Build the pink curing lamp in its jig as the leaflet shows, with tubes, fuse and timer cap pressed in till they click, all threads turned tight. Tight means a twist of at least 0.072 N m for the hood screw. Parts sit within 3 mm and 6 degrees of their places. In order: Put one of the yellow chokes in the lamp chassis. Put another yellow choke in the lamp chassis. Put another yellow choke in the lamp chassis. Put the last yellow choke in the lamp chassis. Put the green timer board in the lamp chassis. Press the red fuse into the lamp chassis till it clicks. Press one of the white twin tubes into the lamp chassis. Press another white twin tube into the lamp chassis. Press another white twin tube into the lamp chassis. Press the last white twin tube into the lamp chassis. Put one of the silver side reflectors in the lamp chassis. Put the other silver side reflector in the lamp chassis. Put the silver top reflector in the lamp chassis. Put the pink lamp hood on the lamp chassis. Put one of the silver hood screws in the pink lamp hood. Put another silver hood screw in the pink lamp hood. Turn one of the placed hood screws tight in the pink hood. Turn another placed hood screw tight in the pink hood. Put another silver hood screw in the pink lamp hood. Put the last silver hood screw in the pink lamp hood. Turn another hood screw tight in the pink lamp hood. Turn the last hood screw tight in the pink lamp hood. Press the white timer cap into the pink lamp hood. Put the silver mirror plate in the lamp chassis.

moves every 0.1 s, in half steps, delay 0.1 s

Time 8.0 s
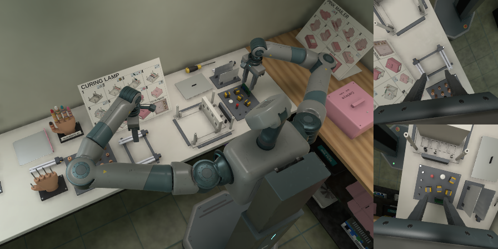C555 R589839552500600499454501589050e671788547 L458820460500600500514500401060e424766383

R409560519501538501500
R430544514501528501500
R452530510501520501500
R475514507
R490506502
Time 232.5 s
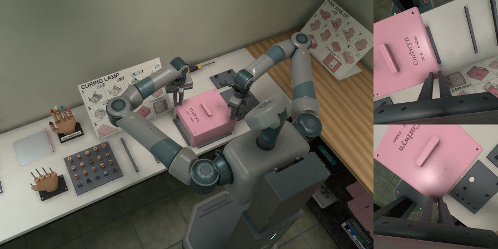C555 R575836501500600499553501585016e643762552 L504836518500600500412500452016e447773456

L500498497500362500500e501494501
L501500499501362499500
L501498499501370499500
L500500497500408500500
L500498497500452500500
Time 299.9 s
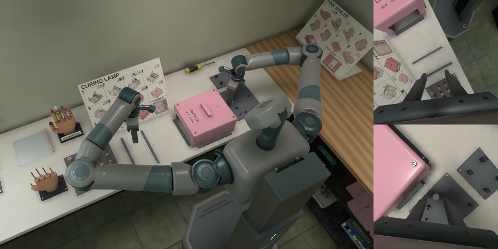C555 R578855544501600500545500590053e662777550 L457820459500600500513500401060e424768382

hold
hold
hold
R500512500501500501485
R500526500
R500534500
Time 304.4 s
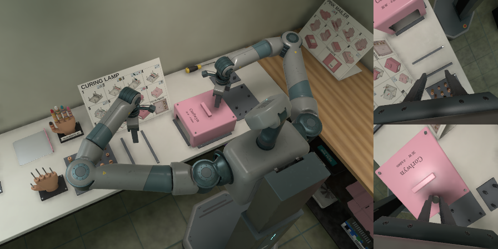C555 R555833517500600500530500595022e632762552 L458821459500600500513500401060e424768383

R503512500
R503512500
hold
hold
R501498499
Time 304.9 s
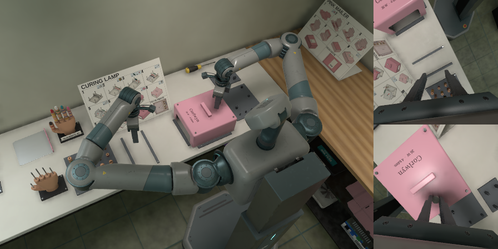C555 R555835517500600500530500595022e632764552 L458821459500600500513500401060e424768383

hold
hold
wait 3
R503504497
R503510497
R503516497
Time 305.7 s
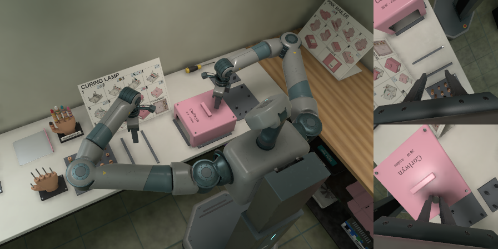C555 R555835517500600500530500595022e632764552 L458821459500600500513500401060e424768383

R503520497
R501522499
hold
hold
hold
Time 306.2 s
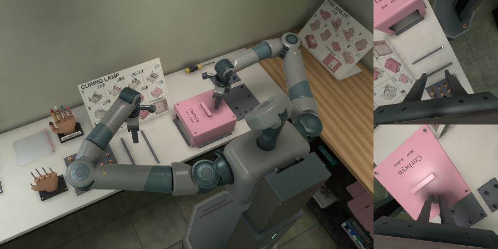C555 R555836517500600500530500595023e632764552 L458821459500600500513500401060e424768383

hold
R503508497
R503500497500500500512
hold
R503498497
hold
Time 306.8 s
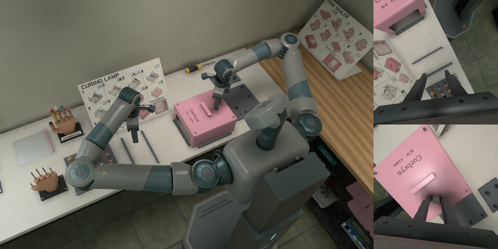C555 R555836517500600500530500595035e632764552 L457821459500600500513500401060e424768383

hold
R503498500
hold
hold
hold
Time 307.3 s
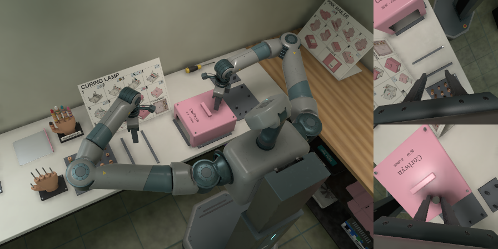C555 R555836517500600500530500595035e632764552 L458821459500600500513500401060e424768383

hold
hold
hold
R504500501
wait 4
R503480500 L486502498501488499466
R506462500 L466508499501474496500
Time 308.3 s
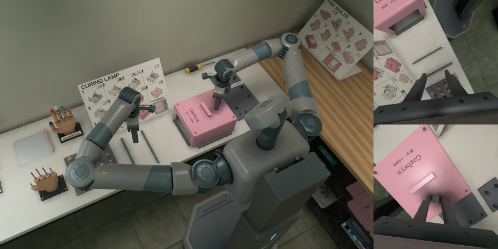C555 R555836517500600500530500595035e632764552 L457821459500600500514500401042e424768383

R516454504500502500500 L435516500501454493500
R532458510500506500500 L411522499504438490500
R559470525500514500500 L388528500505422488500
R585476538500522500525 L374530501508412488500
R611480548500530500500e631496488 L366532501510406490500
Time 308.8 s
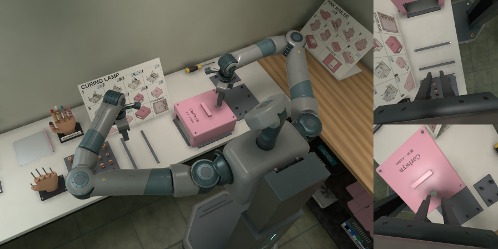C555 R563828521500600500536500593039e643760551 L437826459507600504558499418026e424773373

R628480556500534500500e651502478 L360532504512404492500
R640480561500536500500e660502465 L356532503514406494500
R643482561500536500500 L354532502515408495500
R641482562500538500500 L350532500517412497500
R640482561499536499500 L349530499517416499500
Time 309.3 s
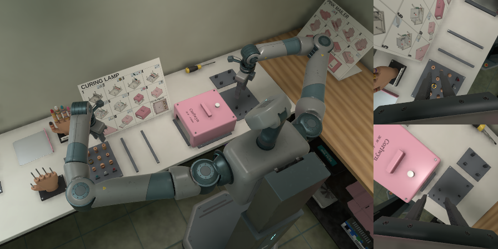C555 R592824534499600500559500580060e677761544 L406834460506598519597499474026e426776366

R630482557500534497500 L347528498517422502500
R615484549500530497500 L347528495517426505500e499504507
R588488538501524499500 L348528493516432506500e498504517
R562490527501516499500 L348528493516438506500e494506530
R533494514 L356534503513446507500e490512546
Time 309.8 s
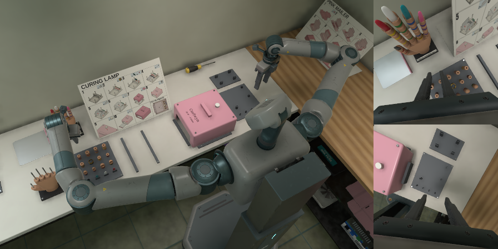C555 R614821544499600500575501566060e698765532 L373840459492595530596499528026e425778367

R516496506 L368538517512456508500e488512566
L392542534507468507500
L415542544506480505500
L444536546
L465528538
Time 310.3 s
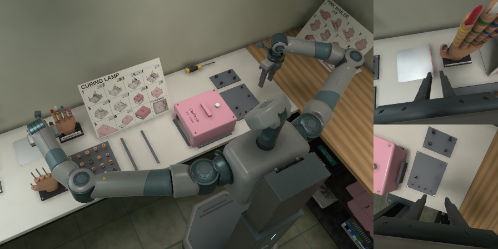C555 R616821545500600500576500565060e699766531 L350850465483593532587499549026e423781384

L484514526
L495504512500500503500
L502498504
hold
hold
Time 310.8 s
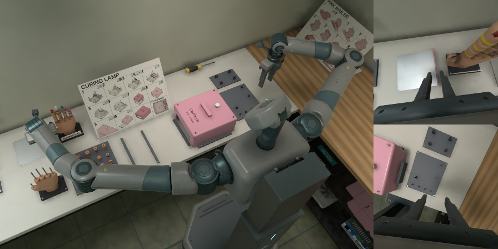C555 R616820545500600500576500565060e699766531 L348852468482593532587500549026e423782389

R501500499 L498512509500498500496
L494526516
L494536519
L496538516
L499536507500498503500
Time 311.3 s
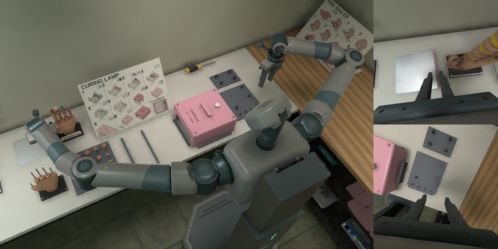C555 R616821545500600500576500565060e699766531 L347857470482593532586500550022e423785394

L500530503
L501520499
L501506499500500500500
L503500500
hold
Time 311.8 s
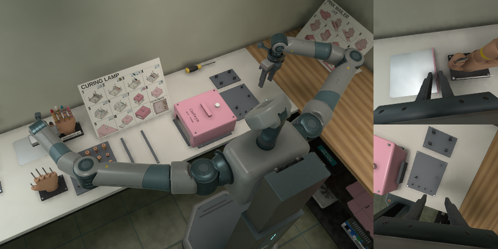C555 R616821545500600500576500565060e699766531 L346862471481593532586500551022e424787395

hold
L501496499500500500478
hold
hold
hold
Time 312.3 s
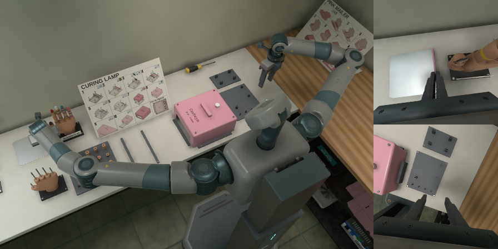C555 R616821545500600500576500565060e699766531 L346862471481593532586500551004e424787395

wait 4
L503496497
hold
hold
hold
L504478496
L508458488
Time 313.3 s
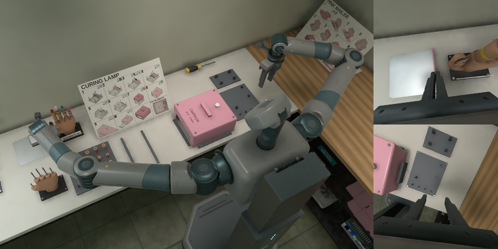C555 R616821545500600500576500565060e699766531 L346862471481593532586500551004e424787395

L521438471
L536428452
L548422430
L559416421
L570416421
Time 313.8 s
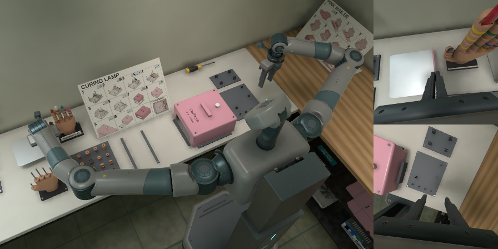C555 R616821545500600500576500565060e699766531 L355845459480593532586501551004e424780376

L584420430501502499500
L600434454499506499500
L617450480499508499500
L632470510499512499500
L643484525500518497500
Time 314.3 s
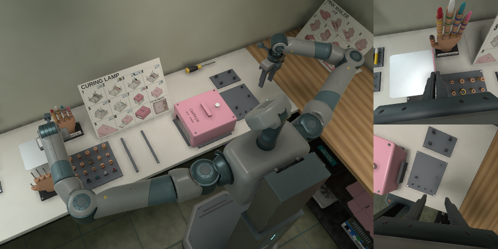C555 R616821545500600500576500565060e699766531 L375834452481593532588501548004e428778356

L651494522500528497500
L657500507500540497500
L658504480501554499500
L655506459501566499500
L649506450500580497500
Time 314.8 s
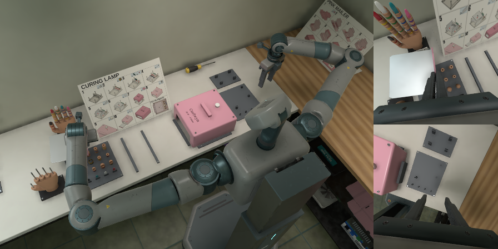C555 R616821545500600500576500565060e699766532 L410835450494593537599501514004e433778344

L641508453499590499500
L627510465499598499500
L612512476499600499500
L597512489499602499500
L586512498499602499500
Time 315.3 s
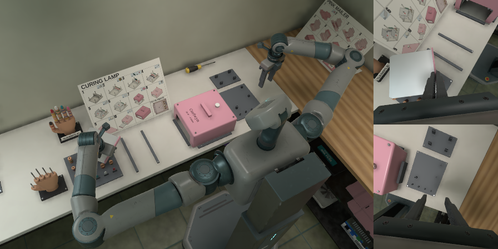C555 R616821545500600500576500565060e699766532 L435837444519593531583501445004e436778339

L580512508499602499500
L573514516499600499500
Re497500500 L569514526501600499500e463498596
L564516534501598499500
L558516543500600500500
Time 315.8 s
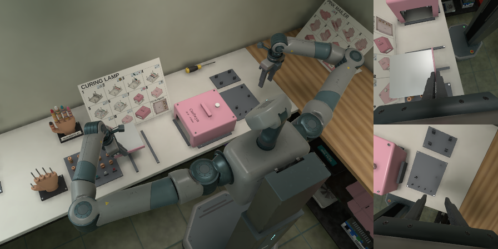C555 R616821545500600500576500565060e699766532 L450841449536593509524500403004e428778355

L557518553500602500500
L553520560500600500500
L549522567501598501500e481504659
L547522570501598501500e494502666
L542522572501596501500e505502665
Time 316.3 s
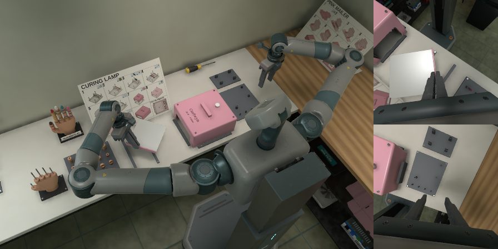C555 R616821545500600500576500565060e699765532 L460846463532593481450499413004e423778389

L541520571500592500500e513504654
L538522565501584499500
L536530555503566500500
L534540543503548500500
L528544529501526501500
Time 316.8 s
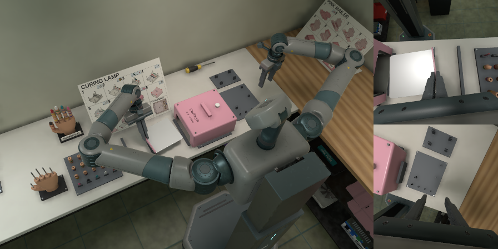C555 R616821545500600500576500565060e699766531 L468853476518593468413500450004e427781416

L522540518
L514526508
L506512503501500499500
hold
hold
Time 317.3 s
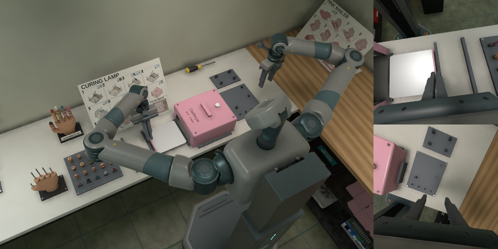C555 R616821545500600500576500565060e699766531 L470858478517593468412500453004e428784421

hold
L501498499
hold
hold
L500500497
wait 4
L503500500
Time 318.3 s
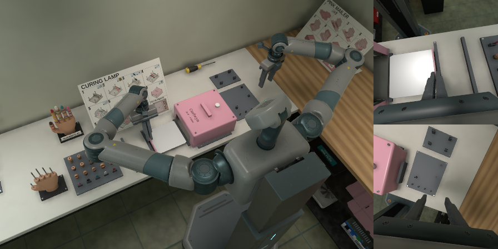C555 R616821545500600500576500565060e699766531 L470858478517593468412500453004e428784421

L506504503
L510506504
L510506504
L510504504
L510502504
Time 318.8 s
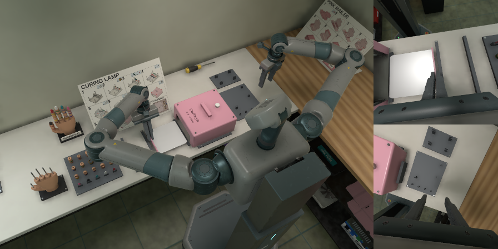C555 R616821545500600500576500565060e699766531 L472859479517593468412500453004e429785422

L510500504500502497500
L512498505
L512498505
L512498505500500500500
L513498504
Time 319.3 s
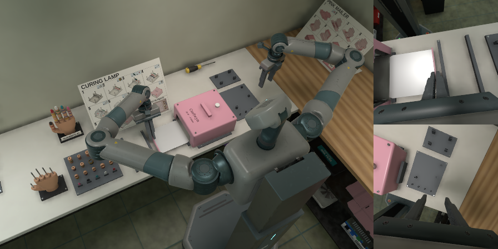C555 R616821545500600500576500565060e699766531 L474860480518593467412500453004e429785424

L511498502
L507498501
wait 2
L501498499
hold
L503498500
L514498505
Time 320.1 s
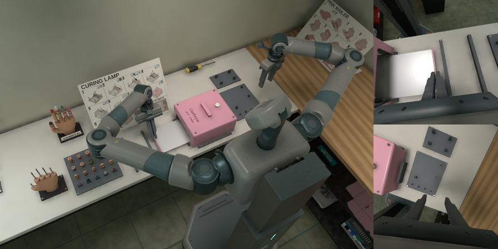C555 R616821545500600500576500565060e699766531 L476860481517593467412500453004e430785426

L527498512
L540498518e516498539
L545498522
L546498524
L548498522
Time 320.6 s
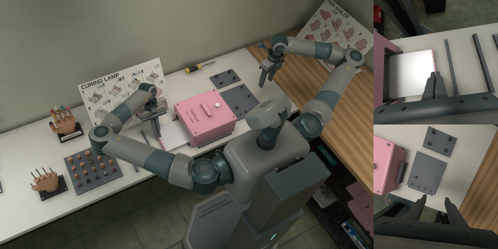C555 R616821545500600500576500565060e699765531 L482860484517593467412500453004e433785432

L548500522
L548498522
L548498522
L549498524
L549500524
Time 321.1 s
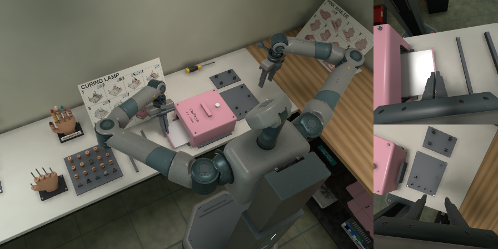C555 R616821545500600500576500565060e699765531 L493860490517593467412500453004e437786441

L546500524
L543498521
L536498517
L523498510
hold
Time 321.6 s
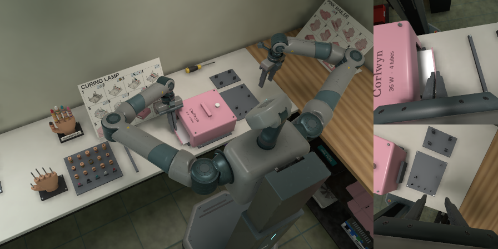C555 R616821545500600500576500565060e699765531 L502860495517593467412500453004e442787448

hold
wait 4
L497498497
hold
hold
hold
